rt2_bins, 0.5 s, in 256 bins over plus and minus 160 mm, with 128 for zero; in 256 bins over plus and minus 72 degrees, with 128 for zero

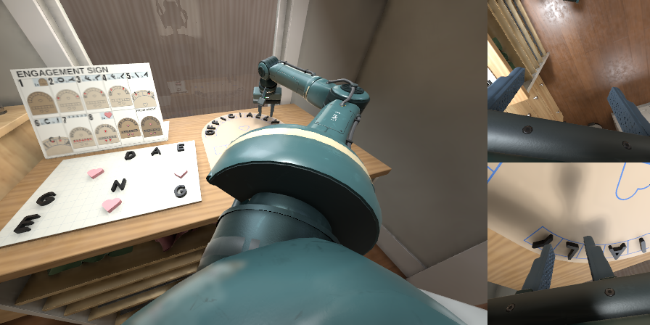R 183 -794 887, 5 -35 -93, 98 19 -2, 40. L 378 175 1136, 0 0 -100, 0 100 0, 110. Base. Head -72 40. Camera 56 -81 1196, 24 -73 -64, -95 -31 0

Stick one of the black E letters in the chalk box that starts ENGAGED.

0 189 225 127 134 129 135 163 128 128 128 128 128 128 0 128 128 128 128 128
